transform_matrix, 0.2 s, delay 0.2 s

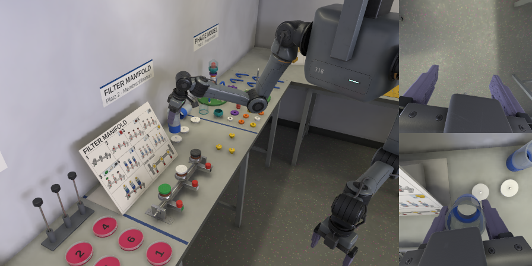R 419 -577 171, 14 -25 -96, -87 -49 0, 58. L 438 275 61, 0 0 -100, 0 -100 0, 94. Base. Camera 1116 437 904, -54 -63 -56, -76 65 0
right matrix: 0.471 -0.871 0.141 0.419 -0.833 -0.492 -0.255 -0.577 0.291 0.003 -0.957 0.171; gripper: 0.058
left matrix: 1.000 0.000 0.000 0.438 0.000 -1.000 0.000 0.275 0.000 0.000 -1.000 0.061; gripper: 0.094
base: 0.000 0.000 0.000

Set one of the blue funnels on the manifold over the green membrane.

right matrix: 0.565 -0.808 0.167 0.453 -0.775 -0.589 -0.228 -0.485 0.283 -0.001 -0.959 0.195; gripper: 0.046
